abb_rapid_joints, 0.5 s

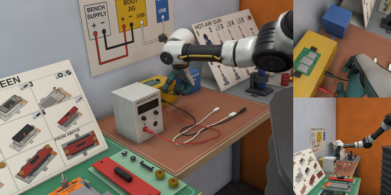R joints 18 42 62 24 -74 117, 441 -629 70, 51 19 -84, -47 -75 -46, 15, tips 17 25 106, 17 68 108, 7 44 74, -10 40 66, -21 39 60. Torso joints 439. Base. Camera 192 370 514, 29 -87 -40, -96 -28 -9
MoveAbsJ [18.3,41.9,61.9,24.2,-74.2,116.9], vmax, fine, tool0;
g_MoveTo 15.5;
Set_thumb [17.4,25.4,106.4];
Set_index [17.4,68.3,107.8];
Set_middle [6.7,43.6,73.8];
Set_ring [-9.9,39.9,65.8];
Set_little [-21.4,38.9,59.5];
Set_torso [439.3];
Set_base [0.0,0.0,0.0];

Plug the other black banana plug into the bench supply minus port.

MoveAbsJ [29.9,38.6,47.1,19.0,-70.2,110.5], vmax, fine, tool0;
Set_thumb [17.3,25.4,106.4];
Set_index [17.3,68.5,108.0];
Set_middle [6.7,43.6,73.9];
Set_ring [-9.9,39.8,65.8];
Set_little [-21.2,38.9,59.6];
Set_base [-25.3,12.8,0.1];
